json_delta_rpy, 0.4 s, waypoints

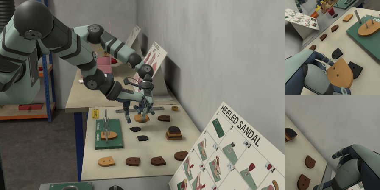R 511 -227 164, 33 -1 -95, 95 0 33, 49, tips 12 -3 104, 13 82 105, 5 36 62, -8 34 55. L 547 37 56, -18 -5 -98, -12 99 -2, 41, tips 12 -1 104, 13 -71 105, 5 -38 53, -8 -36 47. Base. Camera 392 -1196 553, 12 94 -31, 99 -13 1

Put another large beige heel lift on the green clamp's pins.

{"right": {"position": {"x": 0.2, "y": -0.3, "z": -0.2}, "thumb": {"thumb_x": -0.2, "thumb_y": -0.1, "thumb_z": 0.0}, "index": {"index_x": 0.1, "index_y": -0.5, "index_z": 0.0}, "middle": {"middle_x": 0.0, "middle_y": 0.0, "middle_z": 0.1}, "ring": {"ring_x": 0.0, "ring_y": 0.2, "ring_z": -0.7}}, "left": {"position": {"x": -55.0, "y": 0.1, "z": 10.4}, "rotation": {"roll": 0.3, "pitch": 0.3, "yaw": -35.6}, "grip": 0.32, "thumb": {"thumb_x": 0.7, "thumb_y": -16.6, "thumb_z": -0.1}, "index": {"index_x": 0.5, "index_y": 14.9, "index_z": -1.0}, "middle": {"middle_x": 0.0, "middle_y": 0.0, "middle_z": -0.1}, "ring": {"ring_x": 0.0, "ring_y": 0.0, "ring_z": -0.1}}, "base": {"forward": 0.0, "left": -0.1, "turn_left": 0.0}}
